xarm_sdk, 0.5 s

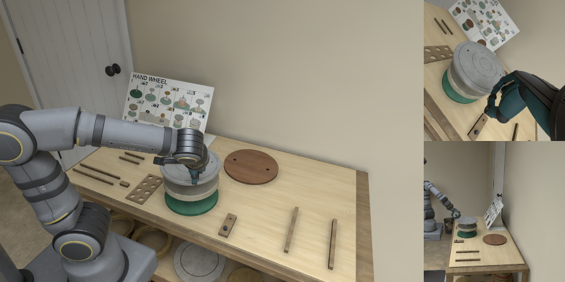R 324 -155 194, 1 0 -100, 98 18 1, 2, tips 15 27 90, 17 47 92, 5 37 53. Base. Camera -189 -417 701, 77 33 -55, 41 -91 2
arm.set_servo_cartesian([323.6, -154.7, 194.0, 179.7, 0.2, 100.5])
arm.set_gripper_position(22)
arm.move_thumb(14.7, 27.4, 90.2)
arm.move_index(16.9, 46.9, 92.3)
arm.move_middle(5.0, 37.3, 53.1)
base.move(0.0, 0.0, 0.0)

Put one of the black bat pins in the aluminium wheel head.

arm.set_servo_cartesian([375.2, -40.4, 186.1, 179.7, -0.2, 116.7])
arm.set_gripper_position(0)
arm.move_thumb(15.6, 32.6, 87.7)
arm.move_index(16.5, 39.9, 88.6)
arm.move_middle(5.0, 36.8, 53.7)
base.move(0.1, -0.1, 0.0)
